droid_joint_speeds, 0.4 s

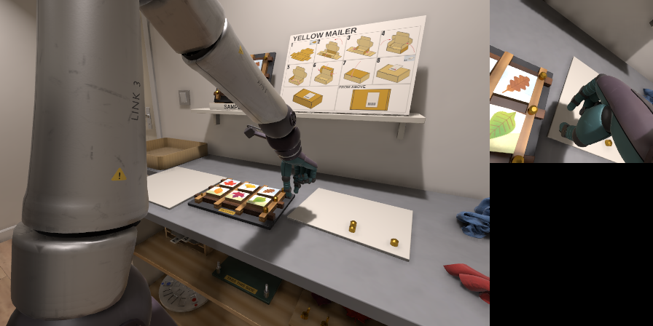R joints -12 14 -7 107 -7 23 14, 556 56 895, 0 1 -100, 100 -3 0, 12, tips 15 28 124, 15 66 125, 7 44 74, -10 41 65, -22 39 60. Torso joints 529. Base. Camera 46 -220 1153, 71 64 -30, 67 -75 -1

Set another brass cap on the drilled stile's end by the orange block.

[-0.25, 0.07, -0.46, -0.05, -0.36, 0.11, 0.79, 0.88, 0.000, 0.000, 0.000, 0.000, 0.000, 0.000, 0.000, 0.000, 0.000, 0.000, -0.002, 0.001, 0.000, 0.000, 0.000, 0.000, 0.000, 0.000, 0.000]
